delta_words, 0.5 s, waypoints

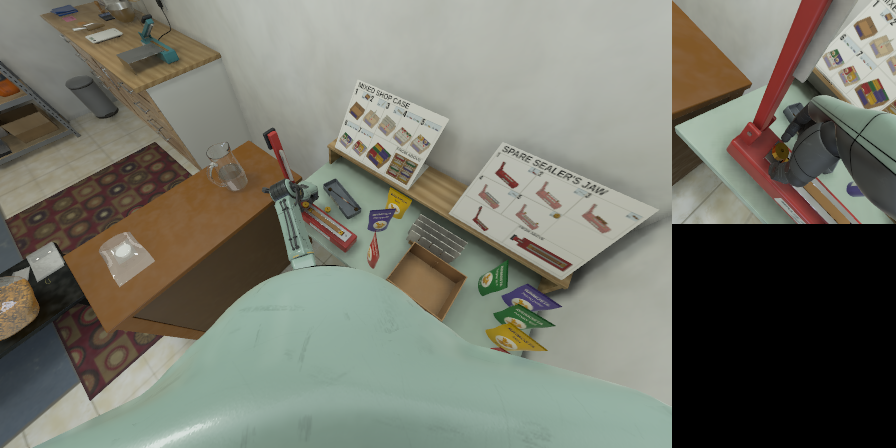R -135 807 588, 0 100 0, 45 0 89, 26, tips 20 25 149, 20 87 150, 8 52 89, -13 49 79. Camera 1644, 0 86 51, 100 0 0

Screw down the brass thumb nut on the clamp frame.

R right 3 near 23 open 1t500500500i500500500m500501500r500500500
